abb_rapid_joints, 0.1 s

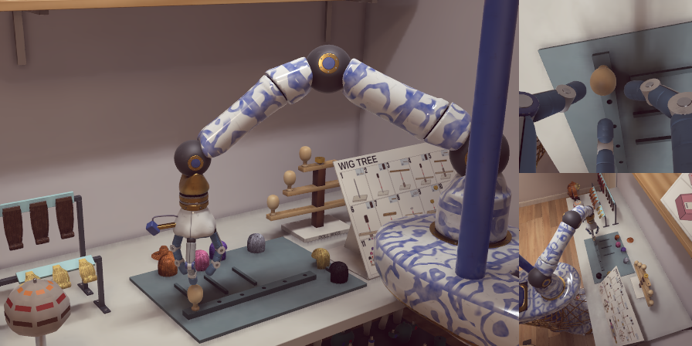R joints -35 59 27 76 -30 52 110, 411 439 109, 0 -1 -100, 76 -65 1, 44, tips 0 -30 146, 26 15 146, -26 15 147. Torso joints 588. Base. Camera -736 1090 747, 78 -55 -30, -58 -82 1
MoveAbsJ [-35.3,58.8,27.2,76.2,-29.9,52.4,110.1], vmax, fine, tool0;
g_MoveTo 43.6;
Set_thumb [0.0,-30.1,146.3];
Set_index [26.0,14.6,146.4];
Set_middle [-25.6,14.7,146.6];
Set_torso [588.2];
Set_base [0.0,0.0,0.0];

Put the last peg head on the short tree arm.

MoveAbsJ [-35.7,59.1,27.1,76.1,-29.9,52.0,110.4], vmax, fine, tool0;
g_MoveTo 43.8;
Set_thumb [0.0,-29.5,146.2];
Set_index [26.0,14.7,146.4];
Set_middle [-26.1,14.5,146.5];
Set_base [0.0,-0.2,0.0];
